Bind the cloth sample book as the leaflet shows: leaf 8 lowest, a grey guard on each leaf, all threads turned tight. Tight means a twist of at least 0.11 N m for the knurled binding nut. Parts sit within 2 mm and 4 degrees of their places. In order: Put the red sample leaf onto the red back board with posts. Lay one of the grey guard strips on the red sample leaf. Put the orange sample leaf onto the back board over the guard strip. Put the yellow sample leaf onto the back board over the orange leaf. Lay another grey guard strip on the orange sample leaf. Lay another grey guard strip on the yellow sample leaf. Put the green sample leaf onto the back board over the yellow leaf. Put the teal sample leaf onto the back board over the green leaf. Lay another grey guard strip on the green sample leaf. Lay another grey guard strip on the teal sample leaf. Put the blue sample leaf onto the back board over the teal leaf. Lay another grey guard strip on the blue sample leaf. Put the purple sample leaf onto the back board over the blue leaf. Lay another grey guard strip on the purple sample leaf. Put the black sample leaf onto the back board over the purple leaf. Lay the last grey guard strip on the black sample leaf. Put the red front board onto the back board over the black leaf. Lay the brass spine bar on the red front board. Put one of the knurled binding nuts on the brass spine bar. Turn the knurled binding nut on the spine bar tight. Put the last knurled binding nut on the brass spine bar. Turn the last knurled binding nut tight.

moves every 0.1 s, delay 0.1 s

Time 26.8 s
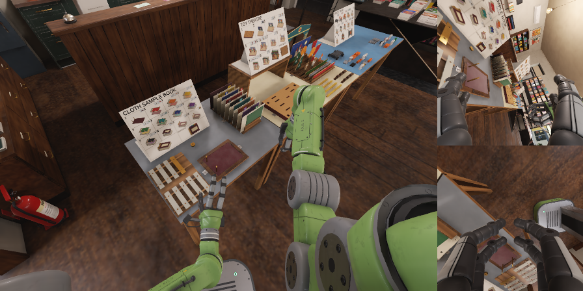C552 R572655369500600500499500400012t518486647i518514646m482514646r482486646e555604295 L493658323502500600535406499126t518581643i518419642m482419642r482581642e427640223 E491552

B536432561
B535432561
B535433561
B535433561
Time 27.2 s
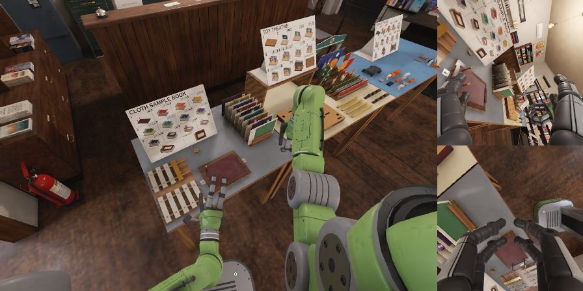C552 R572655369500600500499500400012t518486647i518514646m482514646r482486646e555604295 L493658323501500600535406499126t518581643i518419642m482419642r482581642e427640223 E491552

B534435559
B533436558
B532438556
B531440555
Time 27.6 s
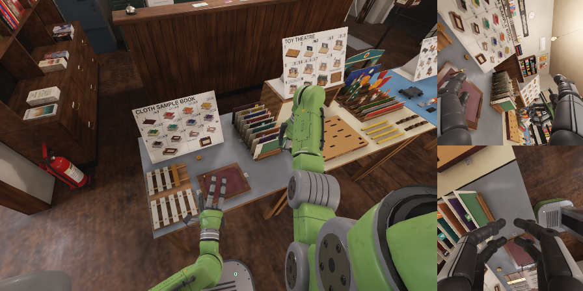C552 R572655369500600500499500400012t518486647i518514646m482514646r482486646e555604295 L493658323501500600535406499126t518581643i518419642m482419642r482581642e426640223 E491552

B529442552
B528445549
B526448547
B524452544
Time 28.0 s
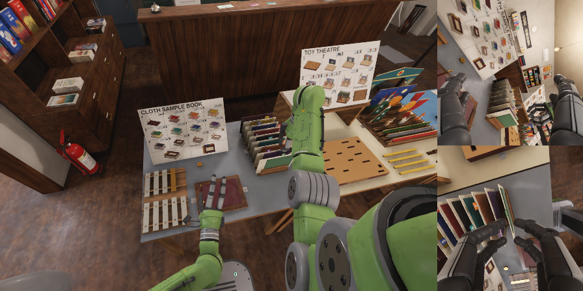C553 R572655369500600500499500400012t518486647i518514646m482514646r482486646e555604294 L493658322501500600535406499126t518581643i518419642m482419642r482581642e426640223 E491552

B522455541
B521458537
B519462533
B516467529
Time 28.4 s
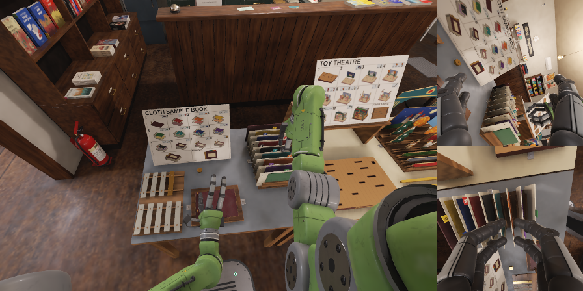C553 R572655369500600500499500400012t518486647i518514646m482514646r482486646e555604294 L493658322501500600535406499126t518581643i518419642m482419642r482581642e426640223 E491552

B513472526
B511476522
B509480518
B507485513
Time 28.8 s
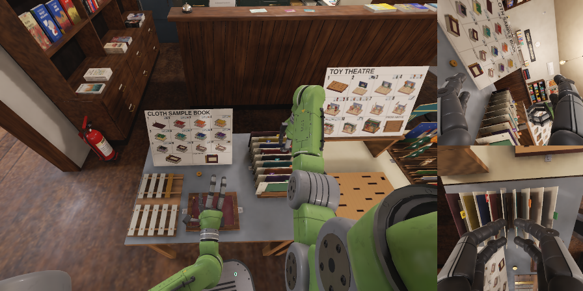C553 R572655368500600500499500400012t518486647i518514646m482514646r482486646e555604294 L493658322501500600535406499126t518581643i518419642m482419642r482581642e426640222 E491552

B505490509
hold
hold
hold
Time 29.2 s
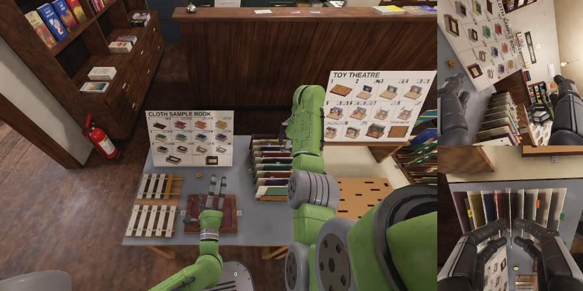C553 R572655368500600500499500400012t518486647i518514646m482514646r482486646e555604294 L493658322501500600535406499126t518581643i518419642m482419642r482581642e426640222 E491552

hold
hold
hold
hold
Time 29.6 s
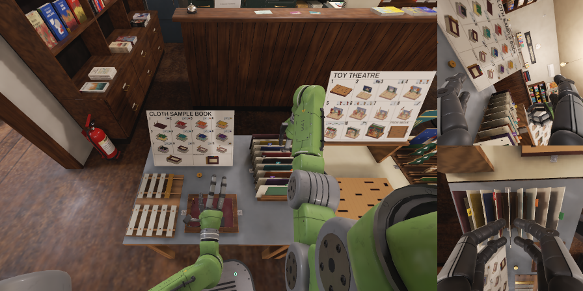C552 R572655369500600500498500400012t518486647i518514646m482514646r482486646e556604295 L493658323502500600535406499126t518581643i518419642m482419642r482581642e427640223 E491552

E499508
E498523
E498534
E498530
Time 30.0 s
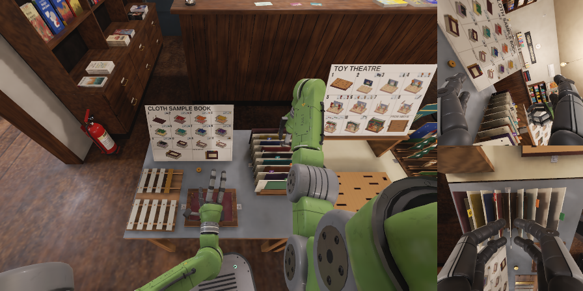C556 R571654370500600500499500400012t518486647i518514646m482514646r482486646e555603296 L492657323501500600535406500126t518581643i518419642m482419642r482581642e427639223 E490556

hold
hold
hold
hold
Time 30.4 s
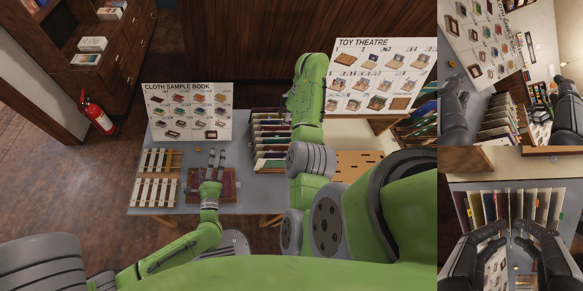C560 R571652372500600500499500400012t518486647i518514646m482514646r482486646e555602297 L492656325501500600535406500126t518581643i518419642m482419642r482581642e427637224 E490560

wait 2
R501503502
R503509505
R507515510
R508519512500499500500
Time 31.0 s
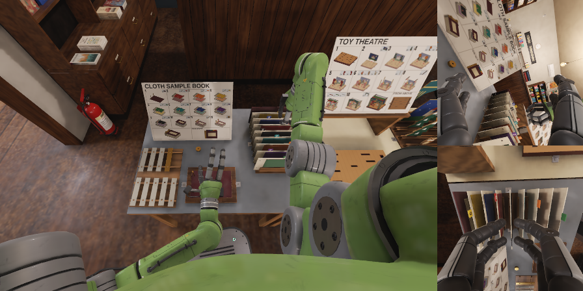C560 R572655373500600500499500400012t518486647i518514646m482514646r482486646e556603300 L492656325501500600535406500126t518581643i518419642m482419642r482581642e427637224 E490560

R509520514
R509520513
R507515510
R505510506
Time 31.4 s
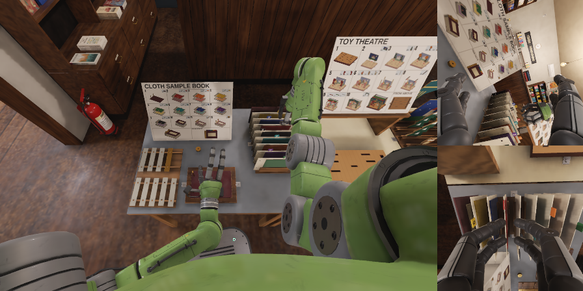C560 R575663379500600499500499400012t518486647i518514646m482514646r482486646e558604305 L492656324501500600535406500126t518581643i518419642m482419642r482581642e427637224 E490560

R502504503
hold
R499499499
hold
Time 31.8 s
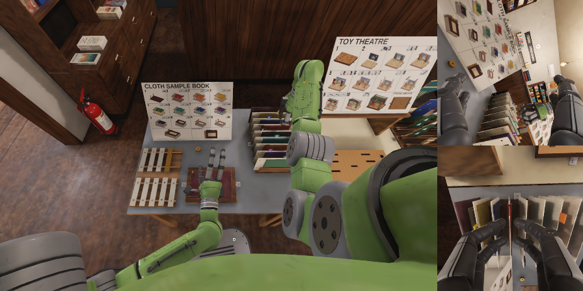C560 R576665381500600499500499400012t518486647i518514646m482514646r482486646e558605306 L492656324501500600535406500126t518581643i518419642m482419642r482581642e427637224 E490560

hold
hold
R500504499
R500510499501499500500
R499515498
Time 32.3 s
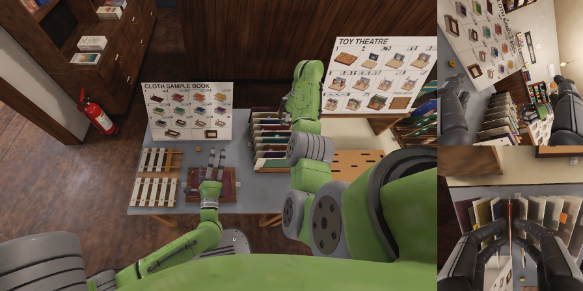C560 R576667381500600500500500400012t518486647i518514646m482514646r482486646e558606306 L492656325501500600535406500126t518581643i518419642m482419642r482581642e427637224 E490560

R499517498
R499516499
R500514499
R500510499
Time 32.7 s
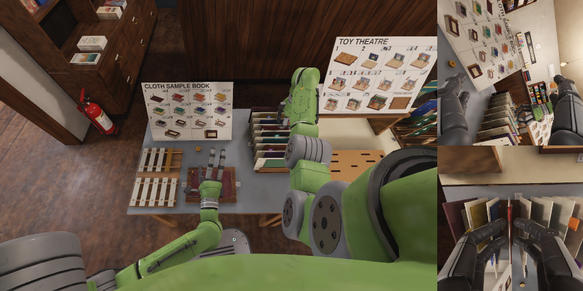C560 R576674381500600500501500400012t518486647i518514646m482514646r482486646e558608305 L492656325501500600535406500126t518581643i518419642m482419642r482581642e427637224 E490560

R500507499
R499503499
hold
hold
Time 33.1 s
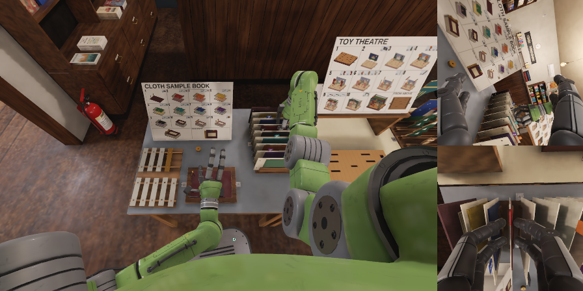C560 R576676381500600500501500400012t518486647i518514646m482514646r482486646e558609306 L492656325501500600535406500126t518581643i518419642m482419642r482581642e427637224 E490560

Rt500506499i500496500m500496500r500505500
hold
Rt500505500i500496500m500496500r500505500
Rt500504500i500496500m500496500r500505500
Rt500499500i500501500m500501500r500505500
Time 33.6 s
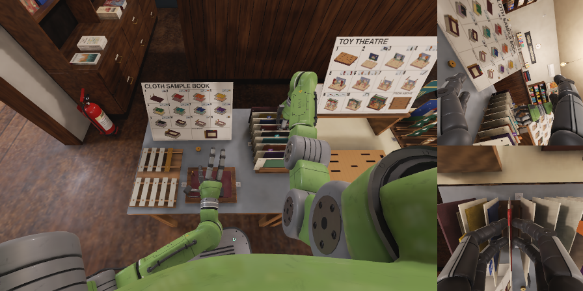C560 R576676380500600500501500400003t518491647i518510646m482510646r482490647e558609305 L492656324501500600535406500126t518581643i518419642m482419642r482581642e427637224 E490560

Rt500502499i500497499m500497499r500504499
Rt500507497i500489495m500489495r500510495
Rt500513494i500482491m500482491r500517490
R500496499t500513493i500481490m500481490r500519489
R500488499t500512494i500482491m500482491r500518490
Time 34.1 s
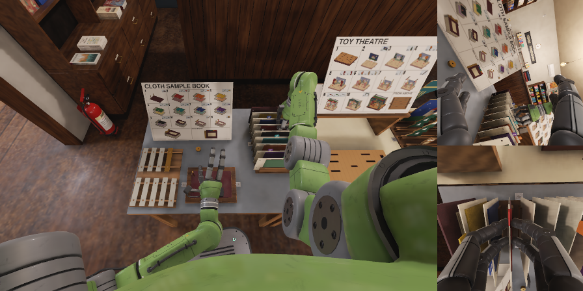C560 R576676380500600500501500400000t518493646i518509646m482509646r482493646e558609305 L492656324501500600535406500126t518581643i518419642m482419642r482581642e427637224 E490560

R499477499
R499467499
R499458499
R500451498
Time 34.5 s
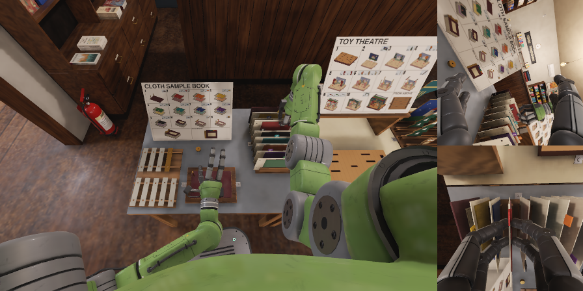C560 R576664380500600501501501400000t518493646i518509646m482509646r482493646e558605305 L492656324501500600535406500126t518581643i518419642m482419642r482581642e427637224 E490560

R500446499
R500445499
R495449496
R488458490
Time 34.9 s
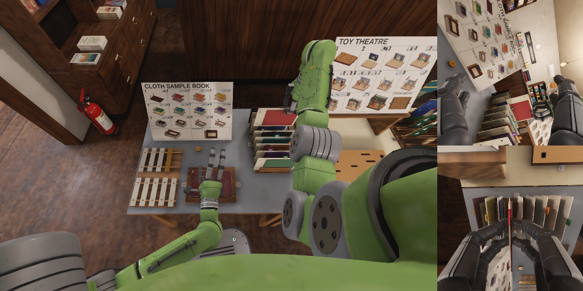C560 R576643380500600501501501400000t518493646i518509646m482508646r482493646e558595305 L492656324501500600535406500126t518581643i518419642m482419642r482581642e427637224 E490560

R475472484499500501500
R462486480499500502500
R452496479499500503500
R449500480499500504500e482504483
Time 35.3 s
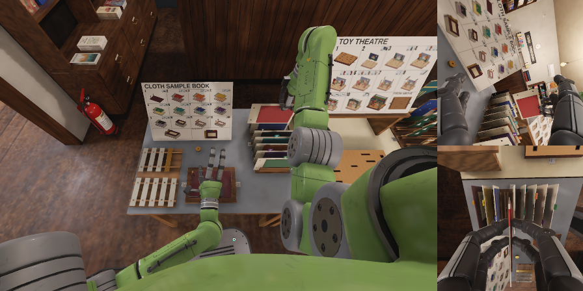C560 R562636373498600501501501400000t518493646i518509646m482508646r482493646e552593299 L492656325501500600535406500126t518581643i518419642m482419642r482581642e427637224 E490560

R448501481499500504500e483506484
R448501482499500504500e484510486 Le500500500
R449503481499500504500
R451504481499500505500
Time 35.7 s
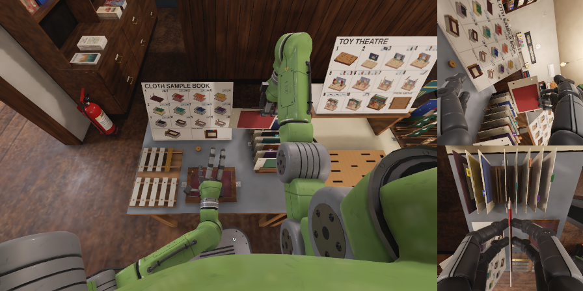C560 R541636366493600501501501400000t518493646i518509646m482508646r482493646e546597292 L492656325501500600535406500126t518581643i518419642m482419642r482581642e427637224 E490560

R461512480499500508500
R476524480499500512500
R490534479499500515500i500482491m500482491r500517491 L501500501
R496537478500500517500e509529475 L502502506
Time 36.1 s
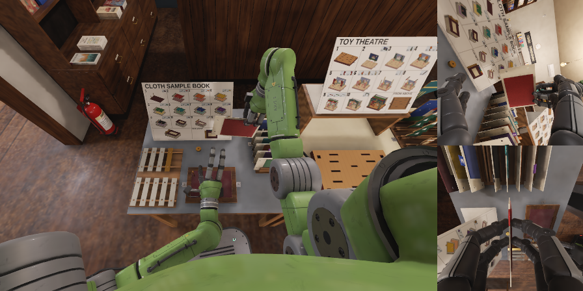C560 R530645359479598500501500400000t518493646i518509646m482508646r482493646e545607285 L492656325501500600534406500126t518581643i518419642m482419642r482581642e428637224 E490560

R491529478500500514500e505524475 L504505512e504502500
R479515477500500508500 L504508519500499500500
R472504478500500503500 L504508521
R474500482 L503507517
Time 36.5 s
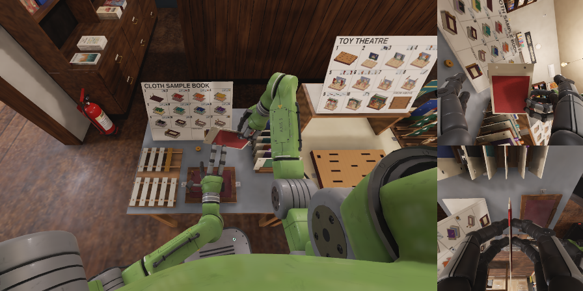C560 R522653350466594500501501400000t518493646i518509646m482508646r482493646e545614275 L493658332500500600535406500126t518581643i518419642m482419642r482581642e433639226 E490560

R483498488 L502504510
R492498494
L500500500
R500499499500500501500
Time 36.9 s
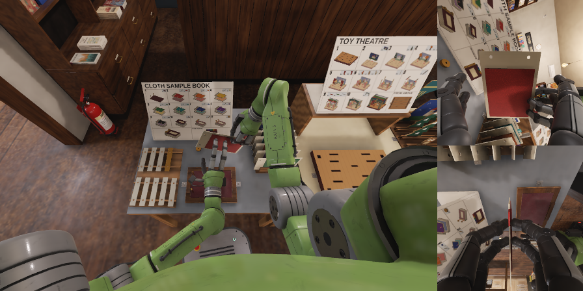C560 R517652347466594500501500400000t518493646i518509646m482508646r482493646e544615273 L494660335500500600534406500126t518581643i518419642m482419642r482581642e436639227 E490560

hold
hold
R500499499 L500499504
L500499510
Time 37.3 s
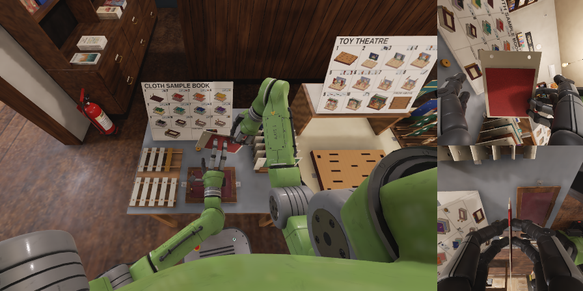C560 R517652347466594500501500400000t518493646i518509646m482508646r482493646e544615273 L494660336500500600534406500126t518581643i518419642m482419642r482581642e436640227 E490560

L500499518
L500500522500501499500
Rt500512494r500516492 L500499520
L500499514
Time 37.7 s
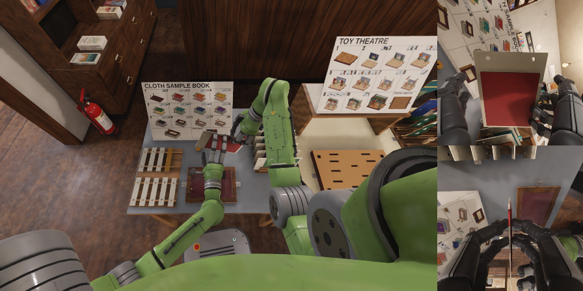C560 R517652347466594500501500400000t518493646i518509646m482508646r482493646e544615273 L494660344500500600534406500126t518581643i518419642m482419642r482581642e441640229 E490560

L499499507
hold
hold
hold
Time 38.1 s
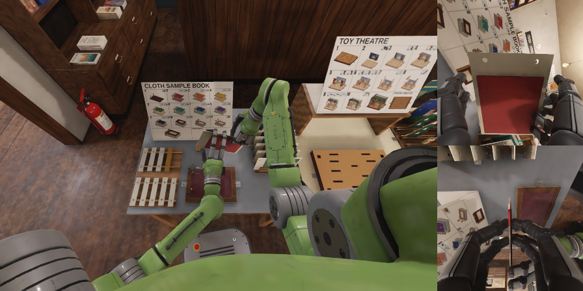C560 R517652347466594500501500400000t518493646i518509646m482508646r482493646e544615273 L494660346501500600534406500126t518581643i518419642m482419642r482581642e442641230 E490560

Lt500493504i500504503m500504503r500496503
Lt500487503i500510504m500510504r500490504
Lt500488503i500511504m500511504r500489504
L500499499t500498500i500503501m500503501r500497501
Lt500496502i500512504m500512504r500488504
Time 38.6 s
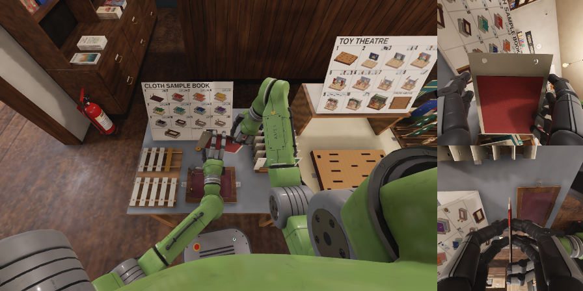C560 R517652347466594500501500400000t518493646i518509646m482508646r482493646e544615273 L494660346501500600534406500126t518571646i518427646m482427646r482572646e442641230 E490560

Lt500483505i500529506m500528506r500472506
Lt500474505i500541505m500541505r500459505
Li500539505m500539505
hold
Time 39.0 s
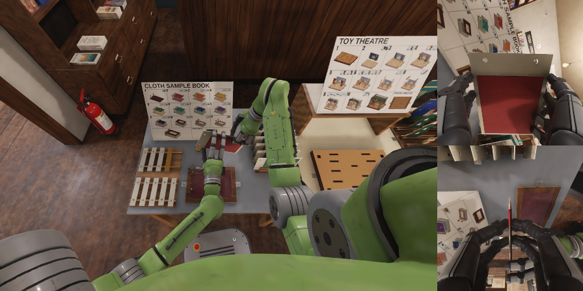C560 R517652347466594500501500400000t518493646i518509646m482508646r482493646e544615273 L494659346501500600534406500124t518570648i518430647m482430647r482570647e442641230 E490560

hold
Rt500506497i500490496m500491496r500508496 L500499499
R500498499t500499500i500499500m500499500r500501500 L500498499
Ri500501500m500501500r500499500
Rt500499500i500502500m500502500r500499500
Rt500499500i500502500m500502500r500499500
R500497499t500498500i500502500m500502500r500498500
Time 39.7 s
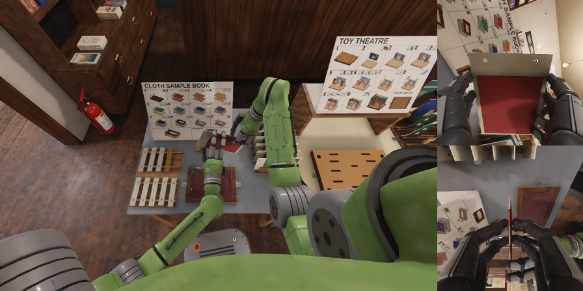C560 R518652347466594500501500400004t518491646i518511646m482511646r482490647e544615273 L494659346501500600534406500124t518570648i518430647m482430647r482570647e442641230 E490560

R504489499t500497500i500502500m500502500r500498500 L500501499
R509481499500500499500t500497500r500497500 L499503499
R521482500500500497500t500497500m500502500r500497500 L497506497497499499500
R532490502500500493500i500501500e504491506 L497508494492498498500
